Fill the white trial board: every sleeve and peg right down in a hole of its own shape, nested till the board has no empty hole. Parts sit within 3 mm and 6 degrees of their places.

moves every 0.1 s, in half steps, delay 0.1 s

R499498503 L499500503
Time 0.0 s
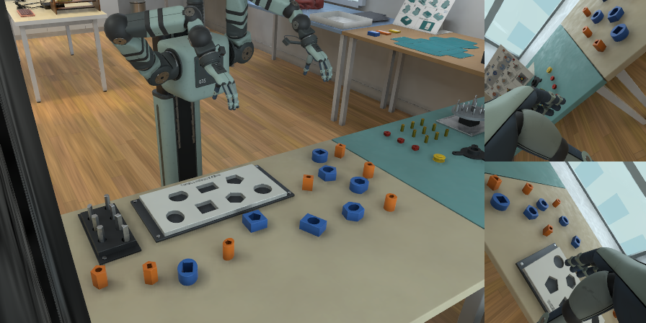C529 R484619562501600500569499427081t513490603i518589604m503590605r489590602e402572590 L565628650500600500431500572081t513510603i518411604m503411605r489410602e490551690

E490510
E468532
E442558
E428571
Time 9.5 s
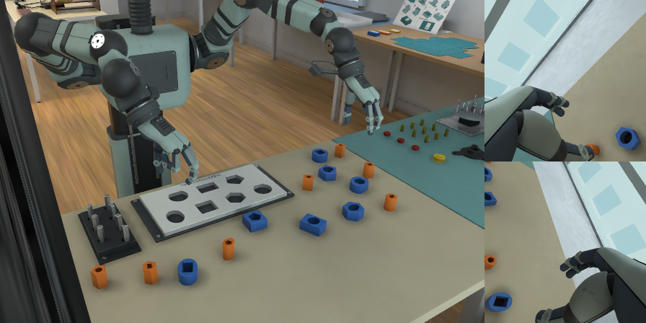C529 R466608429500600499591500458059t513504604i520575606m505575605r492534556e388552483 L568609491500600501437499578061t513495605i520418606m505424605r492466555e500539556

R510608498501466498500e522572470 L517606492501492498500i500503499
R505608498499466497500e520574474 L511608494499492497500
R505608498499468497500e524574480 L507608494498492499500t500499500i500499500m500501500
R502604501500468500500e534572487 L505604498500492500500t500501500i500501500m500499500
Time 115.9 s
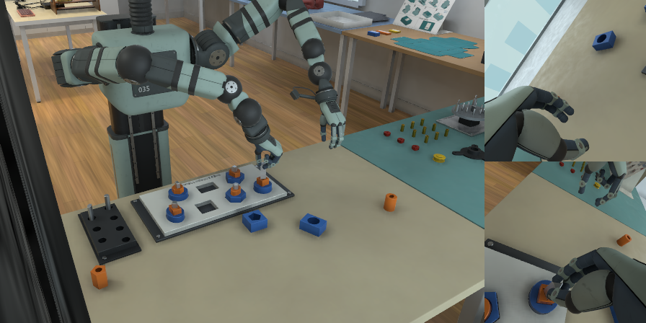C529 R512646512476594522596520520003t515531605i520549606m505544604r491532551e434573500 L561640537500600500457500590034t513484605i520437606m505437606r492466555e530550614

R500506496509512504500
R497508497505514502500
R496510498502518501500
R495512502500518500500
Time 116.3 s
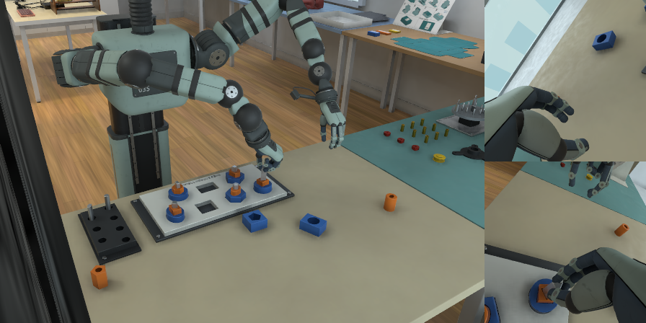C529 R513647510475592529597522511003t514531604i520549606m505545604r491532551e434576499 L561640537500600500457500590034t513484605i520437606m505437606r492466555e530550614

R495510502500516500500
R495506502500510500500
hold
hold
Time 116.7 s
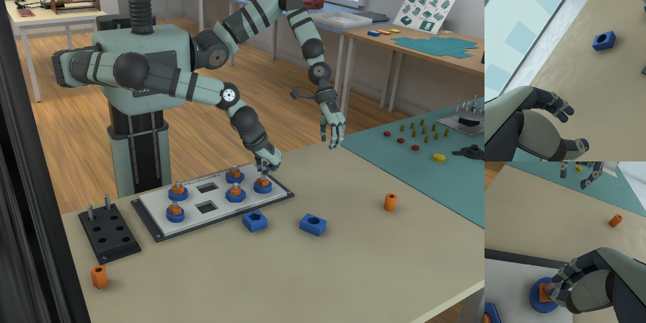C529 R513650511478592531598522502003t514531604i520549606m505545604r491532551e432576497 L561640537500600500457500590034t513484605i520437606m505437606r492466555e530550614

hold
R496504500500512500500e495514491
R496512500500526500500
R493516501500534500500 L496496500
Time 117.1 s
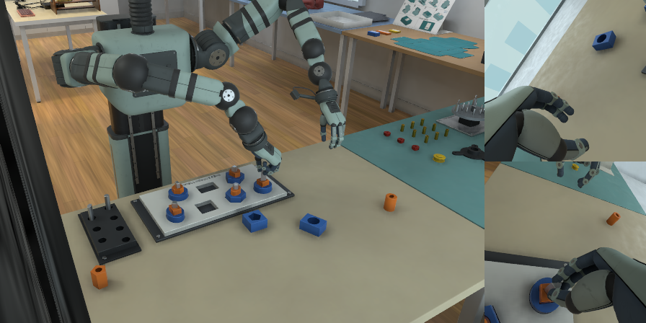C529 R513650511480592533597522496003t514531604i520549606m505545604r491532551e432577496 L561640537500600500457500590034t513484605i520437606m505437606r492466555e530550614

R495514502500534500500
R495514502500534500500
R495514502500530500500r500499501
R497508503501520498500
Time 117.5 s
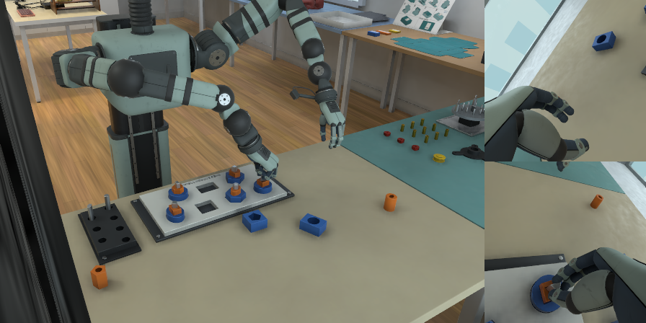C529 R512654511489592536594522473003t513531604i520549606m505546605r491532551e430579493 L561640537500600500457500590034t513484605i520437606m505437606r492466555e530550614

hold
R497498501r500499501
Ri499498499
R497498501500502500500
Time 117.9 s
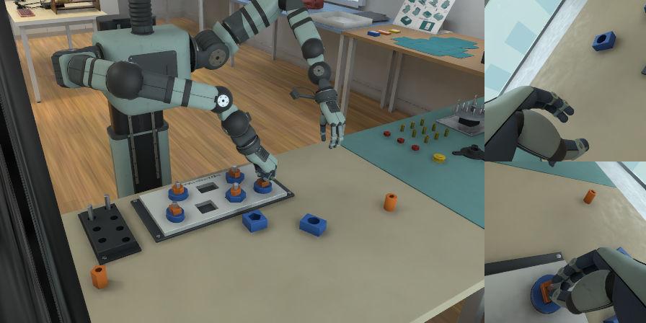C529 R513654511492592537592522467003t513531604i520549606m505546605r491531553e429580493 L561640537500600500457500590034t513484605i520437606m505437606r492466555e530550614

R497500501500508500500
R496500500500514500500
R496500500502512501500
hold
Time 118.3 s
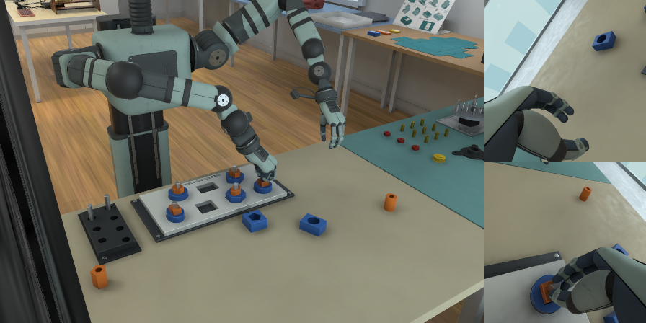C529 R513654511494592538590522461004t513531604i520549605m505546605r492531553e429580493 L561640537500600500457500590034t513484605i520437606m505437606r492466555e530550614

hold
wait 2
R497500503
hold
hold
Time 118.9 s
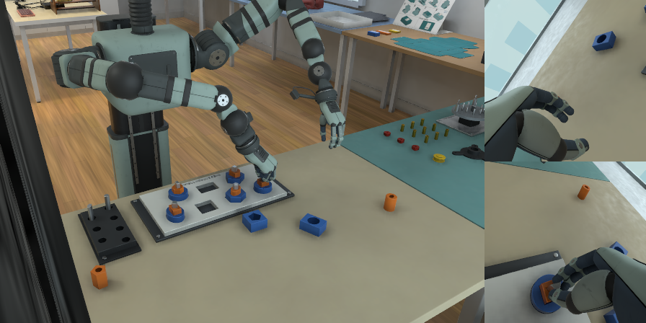C529 R513655511494592538589522460004t513531604i520549605m505546605r492531553e429580492 L561640537500600500457500590034t513484605i520437606m505437606r492466555e530550614

hold
Rt500502499i500499499
Rt499500500i500499500
Rt500499500i500501500m500501500
hold
Rt500499500i500501500m500502500
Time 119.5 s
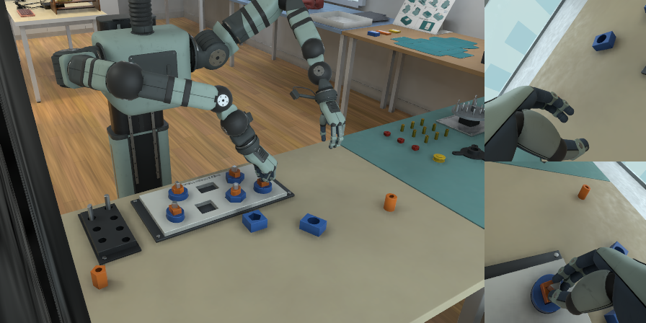C529 R513655511494592538589522460005t513530605i520550606m505546605r492531553e429580492 L561640537500600500457500590034t513484605i520437606m505437606r492466555e530550614

R497498501t500499500i500502500m500502500
Rt500495500i499505500m500507500
R497498501498500499500t500492500i500508500m500510501r500502501
Rt500492500m500510501r500502502
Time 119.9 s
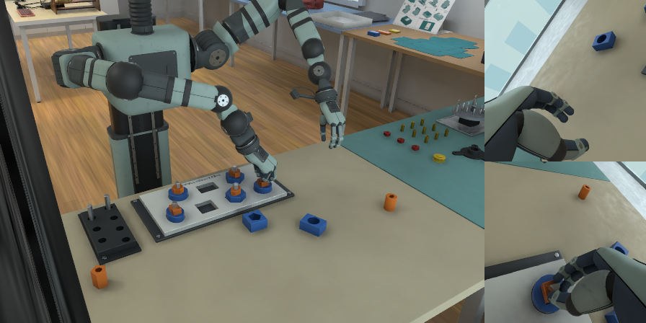C529 R513655511494592538589522460010t513528605i520553605m505549604r492531553e429580493 L561640537500600500457500590034t513484605i520437606m505437606r492466555e530550614

Ri500503500m500509501r500502502
Rm500507501
Rm500502500r500501501
Rm500499500
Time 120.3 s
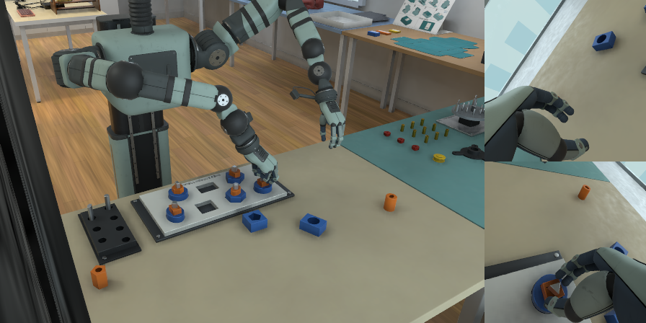C529 R513655511494592538589522460026t512521605i520559606m505560605r491533555e429580493 L561640537500600500457500590034t513484605i520437606m505437606r492466555e530550614

R497496501
hold
R497496501
R497494501
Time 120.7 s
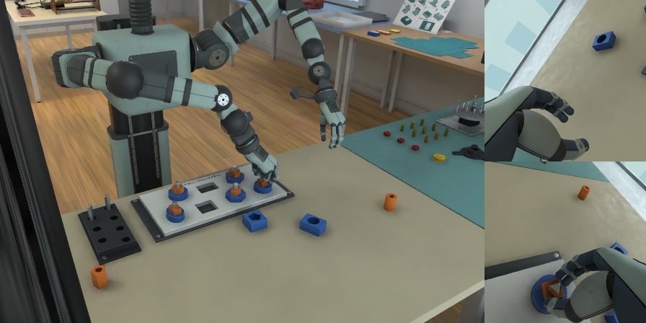C529 R513655511494592538589522460026t512520605i520559606m505559605r491533555e429580493 L561640537500600500457500590034t513484605i520437606m505437606r492466555e530550614

R497490501
R496484500494500499500
R495480502482498496500
R496476505472498494500
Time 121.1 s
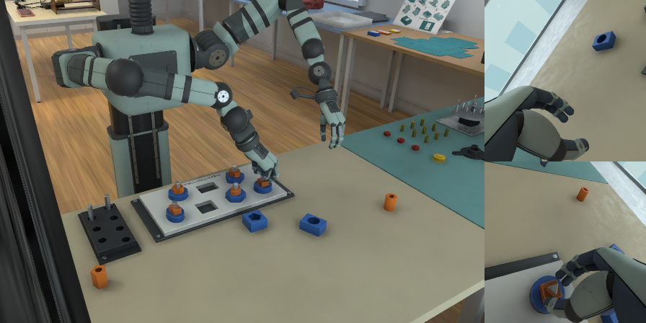C529 R513652511495594535589520460026t512520605i520559606m505559605r491533555e429579493 L561640537500600500457500590034t513484605i520437606m505437606r492466555e530550614

R497478507466498493500
R497480507461496494500
R496484505461496494500
R497488503469496495500
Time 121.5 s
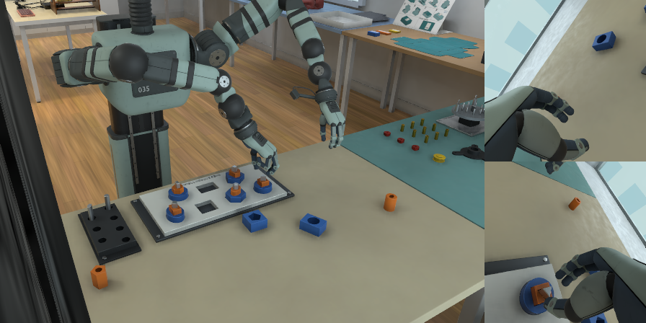C529 R513648511498599510591506459026t512520605i520559606m505559605r491533555e431571497 L561640537500600500457500590034t513484605i520437606m505437606r492466555e530550614

R497492503484498497500
hold
hold
hold
R487480490500504500500 L480490482t500503500i500497500m500497500
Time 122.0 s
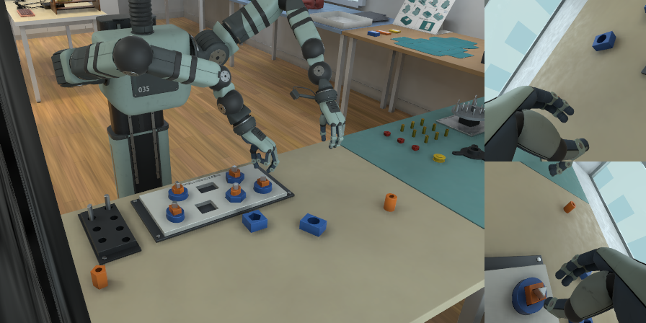C529 R513647511500600499591500459026t512520605i520559606m505559605r491533555e432568500 L561640537500600500457500590034t513484605i520437606m505437606r492466555e530550613

R472462474500506500500e474482480 L461482460500498500500t500507500i500494500m500494500
R450460451500508500500e454478462 L442482439t500510500i500491500m500491500
R430472431500510500500e439480451 L429488424500498500500t500511500i500490500m500489500
R421484423501512498500 L423494417500498500500t500509500i500491500m500491500
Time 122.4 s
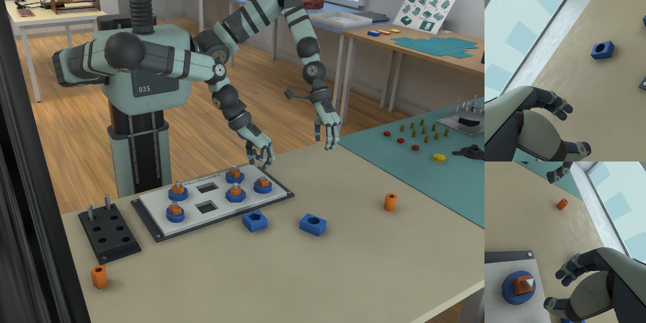C529 R508642506500600499590500456026t512520605i520559606m505559605r491533555e427565496 L554638530500600500456500590046t513490605i520431606m505432606r492466555e529547607

R419494426500512500500 L423496417500498500500
R416498429502510501500 L423498417500498500500
R415498431500510500500 L423496417498498499500e470490405
R413498430500512500500 L422496419498498499500e466496406
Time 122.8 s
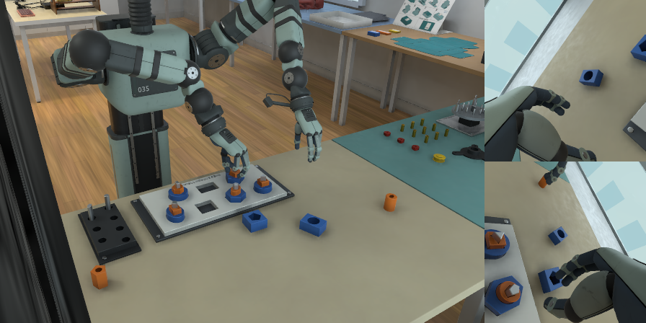C529 R491640490500600500586500449026t512520605i520559606m505559605r491533555e411561485 L538637512499600500455499589063t513498605i520423606m506423606r492466555e525542588

R410498431500512500500e414506466 L421498416500498500500e457498406
R410500433500512500500e410508471 L421498416500498500500e450502407
R408500437500512500500e409508479 L423500417e446508410
R409498439499510502500e408508485 L425510418498498499500e445518412
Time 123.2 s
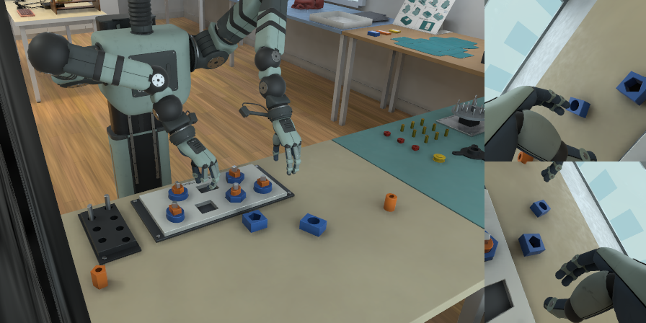C529 R472640476501600500581500442026t512520605i520559606m505559605r491533555e392562479 L522637494499600500454500589064t513499605i520422606m505423606r492466555e516541569

R408498441499510502500 L429526424e449532413
R405498442500512500500 L446552440500498500500e461546421
R404498446500512500500 L463568459500498500500e476556432
R405498448500512500500 L480566480e489552451
